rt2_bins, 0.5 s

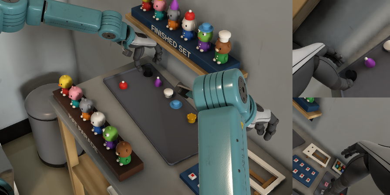R 570 -274 250, 0 0 -100, 100 0 0, 96, tips 15 -12 123, 21 106 124, 4 106 125. L 727 271 48, 10 0 -99, -99 0 -10, 48, tips 15 -15 125, 23 -78 126, 7 -78 125. Base. Camera 120 -591 832, 43 61 -66, 82 -57 0

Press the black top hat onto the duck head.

0 128 128 128 128 128 128 0 128 128 128 128 128 128 128 128 128 128 128 123 128 128 128 176 128 123 128 128 135 128 128 134 128 128 128 128
